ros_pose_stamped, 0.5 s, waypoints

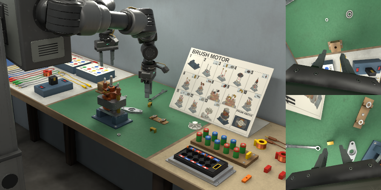R 589 -37 950, -1 -1 -100, -79 -61 1, 38. L 540 239 1033, 1 0 -100, -97 24 -1, 45. Base. Camera -483 -1360 1678, 57 72 -40, 79 -61 1
right_pose: {position: {x: 0.5892, y: -0.0371, z: 0.9501}, orientation: {x: 0.897, y: -0.442, z: -0.001, w: 0.004}}
right_gripper: {position: 0.0379}
left_pose: {position: {x: 0.5404, y: 0.2395, z: 1.0330}, orientation: {x: -0.615, y: 0.788, z: -0.002, w: 0.002}}
left_gripper: {position: 0.0448}
base: {forward: 0.0000, left: 0.0000, turn_left: 0.000}

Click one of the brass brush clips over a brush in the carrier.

right_pose: {position: {x: 0.6013, y: -0.0368, z: 0.9209}, orientation: {x: 0.876, y: -0.482, z: 0.002, w: 0.001}}
left_pose: {position: {x: 0.5399, y: 0.2397, z: 1.0332}, orientation: {x: -0.615, y: 0.789, z: -0.003, w: 0.001}}
base: {forward: -0.0001, left: 0.0000, turn_left: 0.000}
